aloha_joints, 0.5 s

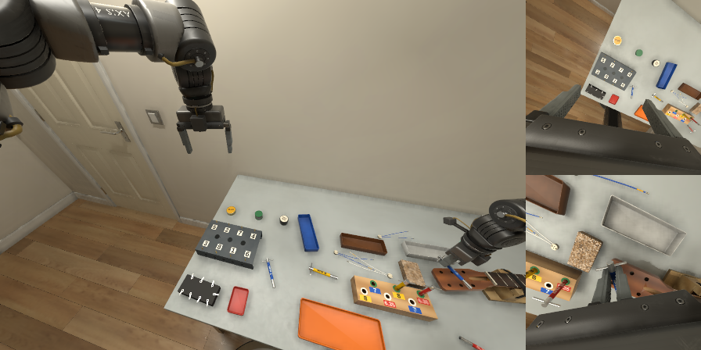R joints 77 75 -106 73 -61 6 65, 394 -666 111, 1 2 -100, 40 -91 -1, 10. L joints 129 8 -124 75 -74 44 151, 586 148 477, 0 0 -100, 0 -100 0, 110. Torso joints 855. Base. Camera 135 -2 759, 76 -2 -65, -2 -100 0
[2.252, 0.141, -2.165, 1.315, -1.300, 0.768, 2.644, 1.00, 1.343, 1.317, -1.847, 1.269, -1.073, 0.105, 1.136, 0.09, 0.855, 0.000, 0.000, 0.000]

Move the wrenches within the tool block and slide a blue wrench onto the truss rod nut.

[2.253, 0.140, -2.165, 1.315, -1.301, 0.770, 2.643, 1.00, 1.427, 1.254, -1.985, 1.236, -1.136, 0.129, 0.807, 0.00, 0.854, 0.000, 0.000, 0.000]
